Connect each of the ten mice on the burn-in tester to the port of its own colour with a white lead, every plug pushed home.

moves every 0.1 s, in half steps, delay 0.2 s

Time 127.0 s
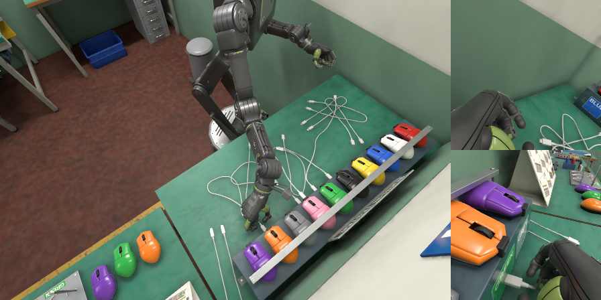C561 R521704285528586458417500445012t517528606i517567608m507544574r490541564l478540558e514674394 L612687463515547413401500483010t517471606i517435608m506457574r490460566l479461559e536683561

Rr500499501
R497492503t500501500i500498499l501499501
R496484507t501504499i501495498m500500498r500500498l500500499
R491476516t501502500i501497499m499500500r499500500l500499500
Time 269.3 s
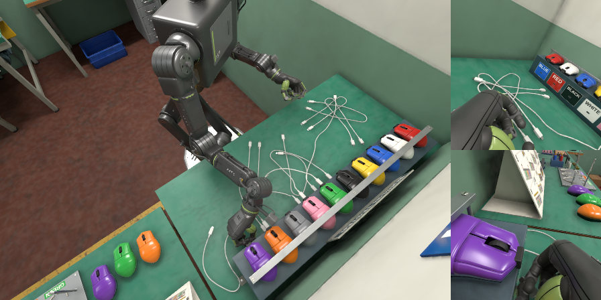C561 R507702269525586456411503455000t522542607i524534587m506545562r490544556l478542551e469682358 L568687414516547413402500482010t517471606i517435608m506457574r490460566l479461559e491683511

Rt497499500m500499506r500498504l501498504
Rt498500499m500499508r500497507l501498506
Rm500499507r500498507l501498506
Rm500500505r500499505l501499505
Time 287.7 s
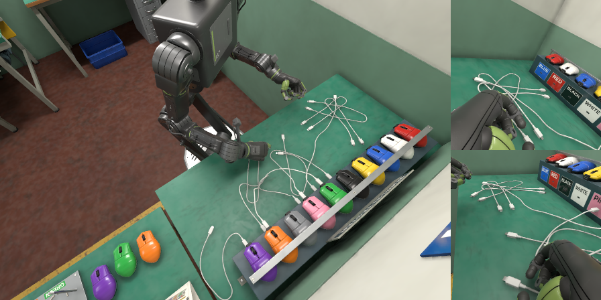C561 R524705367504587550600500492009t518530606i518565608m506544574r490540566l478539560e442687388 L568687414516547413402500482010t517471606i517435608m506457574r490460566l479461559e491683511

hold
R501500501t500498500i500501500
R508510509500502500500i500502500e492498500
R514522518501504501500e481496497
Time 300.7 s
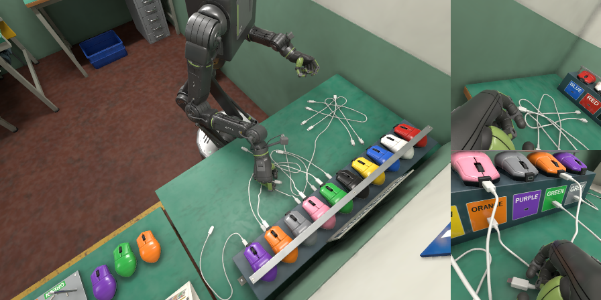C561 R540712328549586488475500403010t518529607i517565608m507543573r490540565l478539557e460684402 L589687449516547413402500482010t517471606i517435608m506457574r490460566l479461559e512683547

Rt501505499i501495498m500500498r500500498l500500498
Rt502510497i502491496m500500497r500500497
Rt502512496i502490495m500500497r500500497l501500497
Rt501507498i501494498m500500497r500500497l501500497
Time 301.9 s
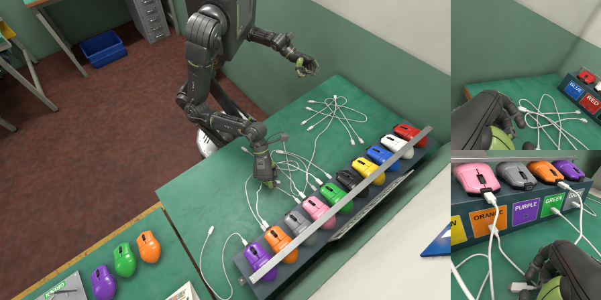C561 R540705329549586489477500403005t517533606i518561607m507544568r490540561l479540556e460683401 L589687449516547413402500482010t517471606i517435608m506457574r490460566l479461559e512683547

R493522510r500500502
R497528503t500499501l500500502
R501518501r500500502
hold
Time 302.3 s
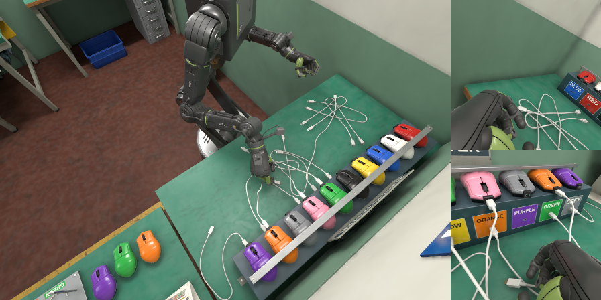C561 R537703331550586491482500402009t517530606i518565608m506543574r490540565l479540558e455682401 L589687449516547413402500482010t517471606i517435608m506457574r490460566l479461559e512682547

hold
hold
R500500500t500498500i500501500
R507508490499496501500t500497500i500502500
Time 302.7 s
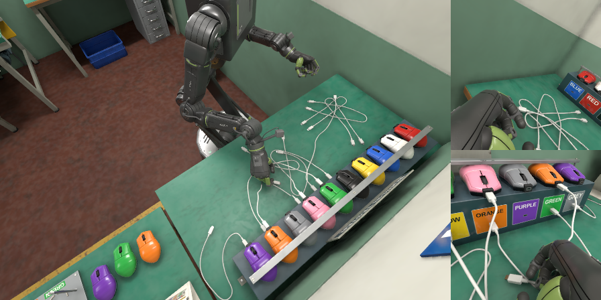C561 R537705331549586491482500402010t518529607i518565608m506544574r490540566l478540559e455682402 L589687449516547413402500482010t517471606i517435608m506457574r490460566l479461559e512682547

R512516478499492501500
R513522477500492500500
R510522482500494500500
R507522490
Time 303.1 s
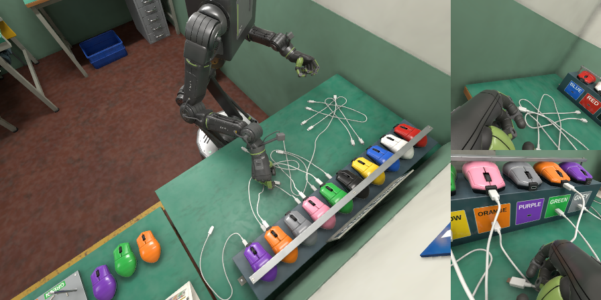C561 R538707329549587492485500401013t518527607i518567608m506544574r490540566l478540559e455682400 L589687449516547413402500482010t517471606i517435608m506457574r490460566l479461559e512682547

R503518497t499500500
R500510503r500501500
hold
hold
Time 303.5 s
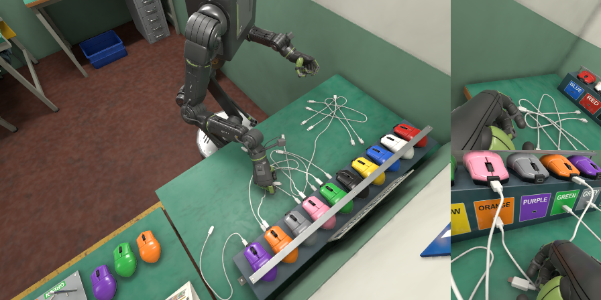C561 R540712326549587493487500401014t518527607i518567608m506544574r490540566l478540559e456682398 L589687449516547413402500482010t517471606i517435608m506457574r490460566l479461559e512682547

R499504501t500505500i500495500
hold
hold
Ri501495500
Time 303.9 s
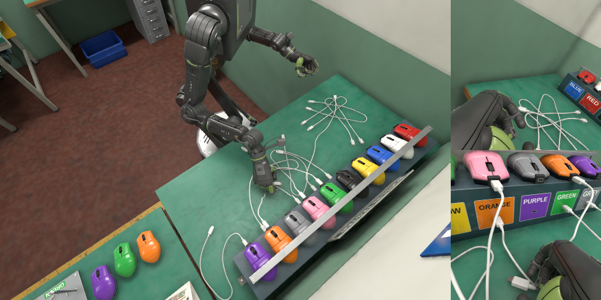C561 R540712326549587493487499401013t517527607i518566608m506544574r490541566l478540559e456682398 L589687449516547413402500482010t517471606i517435608m506457574r490460566l479461559e512682547

Rt500502500i501495500
Ri501495500
Rt500499500i501494500
Rt499498499i500494499
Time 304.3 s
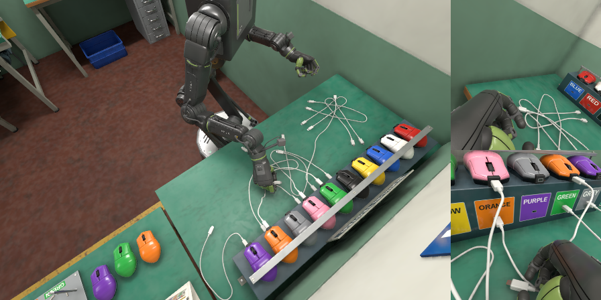C561 R540712326549587493487499401005t518532607i518561608m506543574r490540566l478540559e456682398 L589687449516547413402500482010t517471606i517435608m506457574r490460566l479461559e512682547

Ri500494499
Ri501494499
Rt500503499i500497498
Rt501509497i502492495m500500498r500500498l501500498
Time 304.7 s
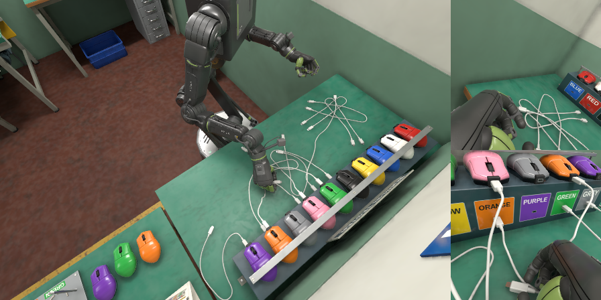C561 R540712326549587493487499401006t517529606i518557609m506543574r490540566l478540559e456682398 L589687449516547413402500482010t517471606i517435608m506457574r490460566l479461559e512682547

Rt501515494i502488492m501500497r500500497
Rt502515493i503486491l501500497
Rm500500497r500500497
Rt501514492m500500497r500500497l500500498
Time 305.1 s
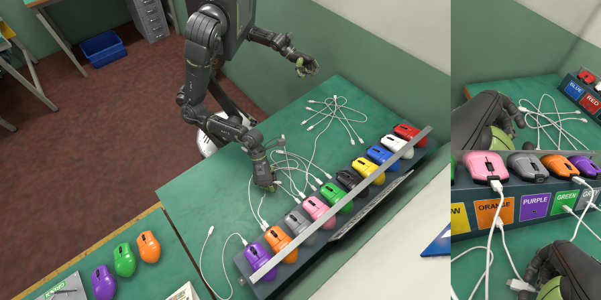C561 R540712326549587493487499401003t518532607i520556608m506544572r490541564l479540558e456682398 L589687449516547413402500482010t517471606i517435608m506457574r490460566l479461559e512682547

Rt501514492i503486492m500500497l500500498
Ri503485492m500500497r500500497l500500498
Rt500515492m500500497l500501498
Rm500500497r500500497l500501498
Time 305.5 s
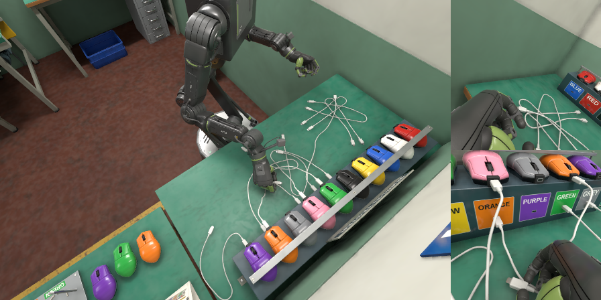C561 R540712326549587493488499401002t519533607i519556608m506544569r490541562l479540555e456682398 L589687449516547413402500482010t517471606i517435608m506457574r490460566l479461559e512682547

R500500503i503485491m500500497l500501498
R500488503m500500497r500501497l500501498
R499472499501504499500m500501498l500501498
R491454486500522497500t499513492i502486492m500501498e520504496
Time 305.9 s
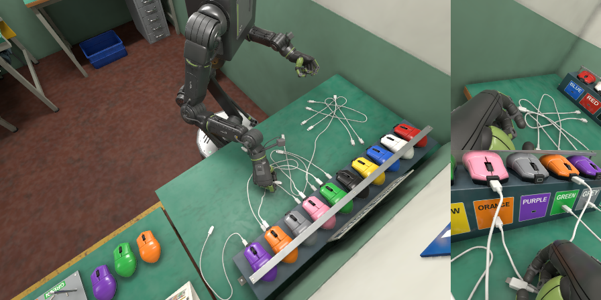C561 R540712326549587493487500401002t520533607i519556609m507544565r490541559l479541553e456682398 L589687449516547413402500482010t517471606i517435608m506457574r490460566l479461559e512682547

R483448474499542499500t499509495i502490495m500501499r499501499e544512502
R477456463499558499500t499508495e567516506
R472466456499566499500t499510495i500489494r499501499e580512504
R472472453499570499500t500511494i501487493r500501499e585504495
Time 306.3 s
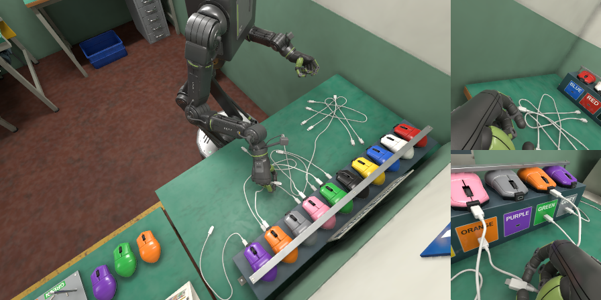C561 R537703322548586483466500406003t519532607i520556609m507545563r490542557l478542551e461683398 L589687449516547413402500482010t517471606i517435608m506457574r490460566l479461559e512682547

R477478450497566500500t500513493i502486492
R494498446497550500500t500512494i503487492
R507516447497534500500t499508496i502490494
R512522460497518500500t500509495i503489493
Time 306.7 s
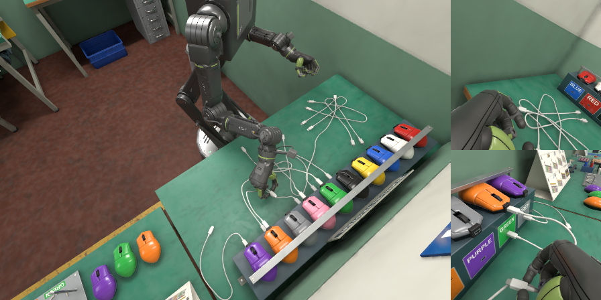C561 R532698312537585463429500429003t519533607i518557610m507545563r490543556l478542551e478684397 L589687449516547413402500482010t517471606i517435608m506457574r490460566l479461559e512682547

R513520474t500510494i503488492
R507510490t500512493i502486491
R501500499t500510495i497488493
Rt501508496i495491494
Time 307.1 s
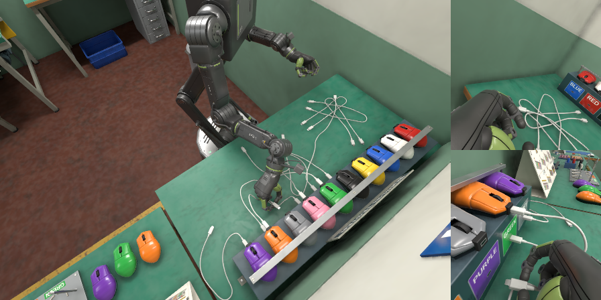C561 R534703302530585456419499442002t518533607i525556610m507545563r490543556l478542551e488682393 L589688449516547413402500482010t517471606i517435608m506457574r490460566l479461559e512682547

hold
Ri502490494
hold
R501498499501502501500
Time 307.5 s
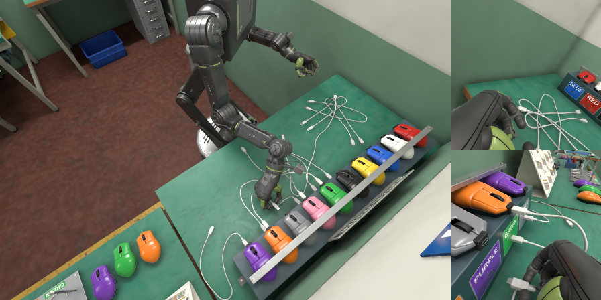C561 R534703302531585456419499442002t517533607i519556610m507545563r490543556l478542551e488682393 L589687449516547413402500482010t517471606i517435608m506457574r490460566l479461559e512682547

R509500487505508512500
R517498478505512521500
R517496478502510515500
R513498482
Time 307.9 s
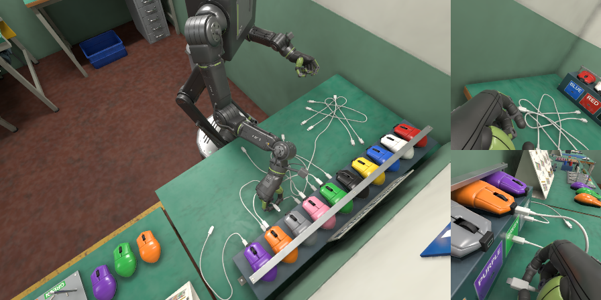C561 R535703300524587457417496445002t518533607i519556610m507545563r490543556l478542551e491680391 L589687449516547413402500482010t517471606i517435608m506457574r490460566l479461559e512682547

R508498488
R504496496
R504496496
R505496494
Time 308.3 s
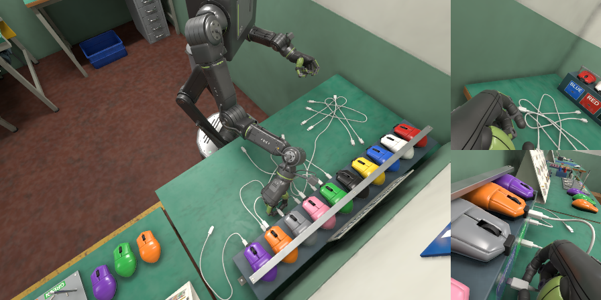C561 R537704296518588457415492448002t518533607i519556610m507545563r490543556l478542551e498676386 L589688449516547413402500482010t517471606i517435608m506457574r490460566l479461559e512682547

hold
Rt501509496i501489494
Rt502510495i502488493
Rt502512494i503487492
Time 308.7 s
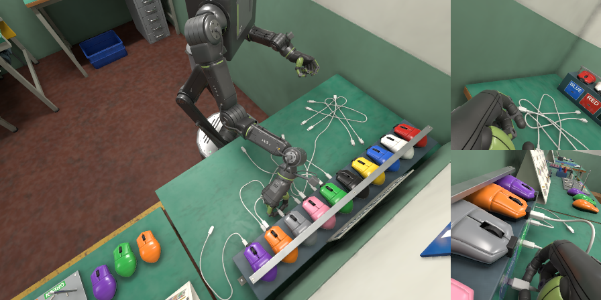C561 R538703295518588457415492448002t517533607i519556610m507545563r490543556l478542551e498676385 L589687449516547413402500482010t517471606i517435608m506457574r490460566l479461559e512682547

Rt503516491i504483489
R503498497t504523486i505477483
R504498496t504523485i505477482
hold
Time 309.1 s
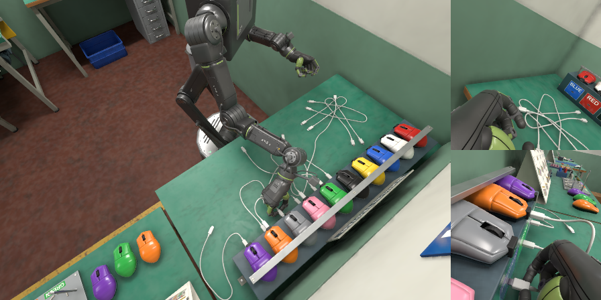C561 R538703295518588457415492448001t516534607i518555609m507545563r490543556l478542551e498676385 L589687449516547413402500482010t517471606i517435608m506457574r490460566l479461559e512682547

R505498494i505477482
hold
hold
R500496503t505522486i505478484
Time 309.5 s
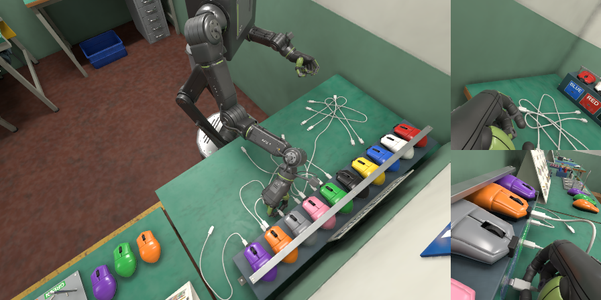C561 R538704295518589457415492448001t515534607i519555609m507545563r490543556l478542551e499675385 L589687449516547413402500482010t517471606i517435608m506457574r490460566l479461559e512682547

R495498509t505520488i505480486
R491500513t504519489i504481487
R489500515t503515491i504484490
R491498510t502511494i502488493m500501499r500501499l500501499
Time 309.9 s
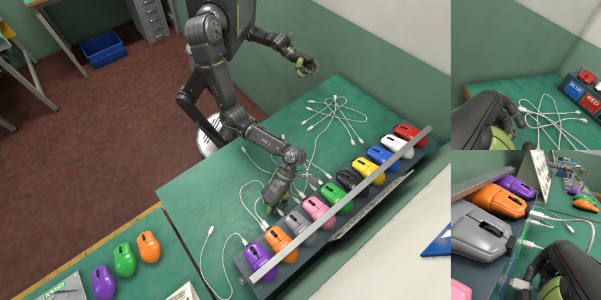C561 R537704296519588457415492447001t517534607i519555609m507545563r490543556l478542551e498676386 L589688449516547413402500482010t517471606i517435608m506457574r490460566l479461559e512682547

Rt502508496i502490495
hold
Rl500499500
hold
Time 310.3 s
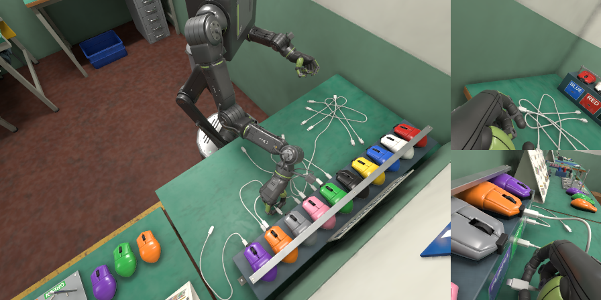C561 R536704297519588457415492447002t517533607i520555610m507546562r490543555l478543550e496677387 L589687449516547413402500482010t517471606i517435608m506457574r490460566l479461559e512682547

R501498501501502499500m500499501r500500501
R503500497505506494500i502490494l501500501
R504502493508508491500
R504500493t501508496
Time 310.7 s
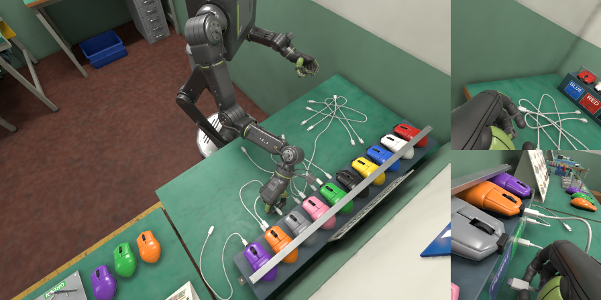C561 R536704297519589458415494448002t517533607i519555610m507545562r490543555l478542550e497677387 L589687449516547413402500482010t517471606i517435608m506457574r490460566l479461559e512682547

R505498494503502497500
R505498494
R503496494
Rt502510495i499489493
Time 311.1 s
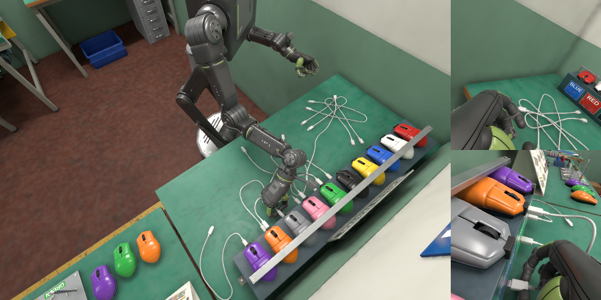C561 R537705296521589461413499451002t516533607i522555610m507545563r490544556l478542551e500675385 L589688449516547413402500482010t517471606i517435608m506457574r490460566l479461559e512682547

R503496497t503511494i499488492
Rt503513493i499486491
Rt504514492i500485490
Rt504516491i502484489
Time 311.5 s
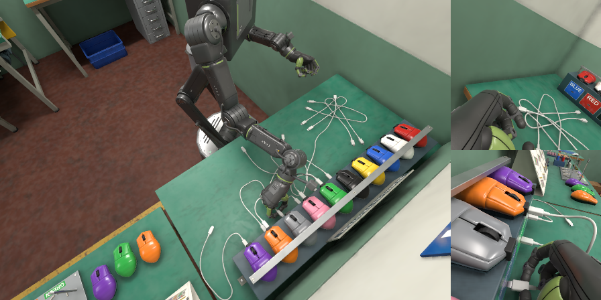C561 R537705295521589461413499451001t515533607i521555609m507545563r490544556l478542551e500675385 L589687449516547413402500482010t517471606i517435608m506457574r490460566l479461559e512682547

R500496500
R495498506
R491498513
R488498516t503513493i503487492
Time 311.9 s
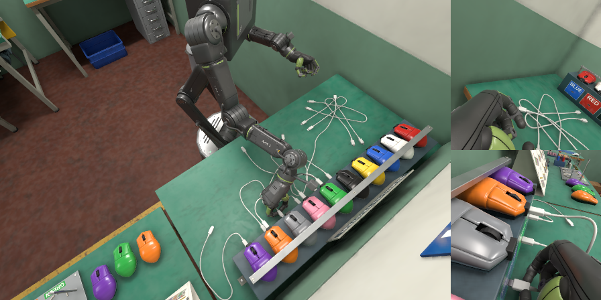C561 R538704295521589460413499451001t516534607i518555609m507545563r490544556l478542551e500675385 L589687449516547413402500482010t517471606i517435608m506457574r490460566l479461559e512682547

R489498515t502508496i502490495r500500499
Ri502491495
hold
hold
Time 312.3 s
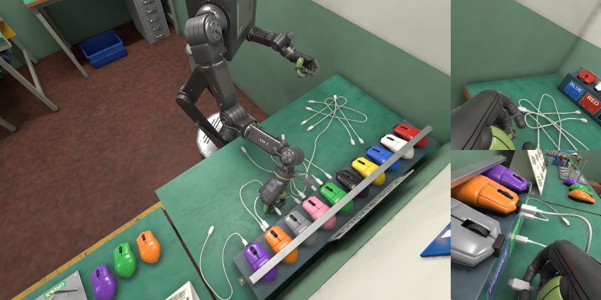C561 R536705298521589460413499451002t516533607i519555610m507545563r490543556l478542551e498677387 L589687449516547413402500482010t517471606i517435608m506457574r490460566l479461559e512682547

R507490495500498497500
R512484489500498494500
R511488491
R505494494
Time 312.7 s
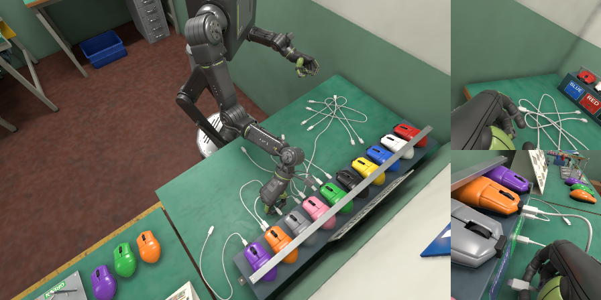C561 R537704297523589461413500450002t517533607i519555610m507545563r490543556l478542551e498677387 L589687449516547413402500482010t517471606i517435608m506457574r490460566l479461559e512682547

R504496496
R504496496
R504496496i501490494
Rt502510495i501488493
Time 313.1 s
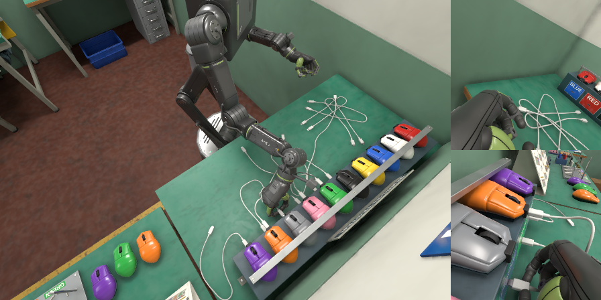C561 R538703296523589461413501451002t516533607i519555610m507545563r490543556l478542551e500675385 L589687449516547413402500482010t517471606i517435608m506457574r490460566l479461559e512682547

Rt503511494i502487492
Rt503513493i502486491
Rt504514492i498485490
Rt504515492i501484489
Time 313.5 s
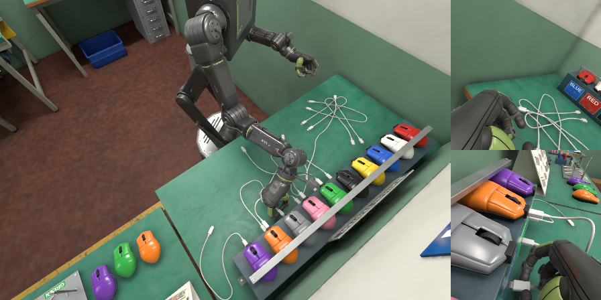C561 R538703295524589461413501451001t515534607i522555610m507545563r490543556l478542551e500675385 L589687449516547413402500482010t517471606i517435608m506457574r490460566l479461559e512682547

Re491500495
R496496504
R491498510
R489498515t504514493i503485490
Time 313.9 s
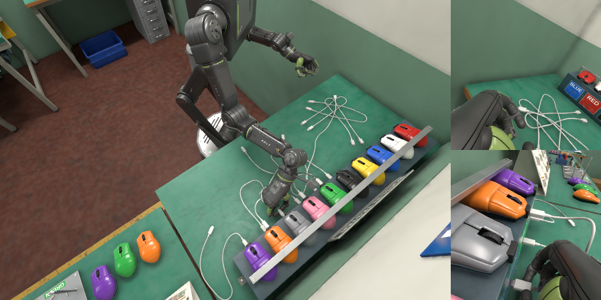C561 R538703295524589460413501450001t515534607i519555609m507545563r490543556l478542551e500675385 L589687449516547413402500482010t517471606i517435608m506457574r490460566l479461559e512682547

R489498515t503510495i502488493
R492498512t503507497i502490495
hold
hold
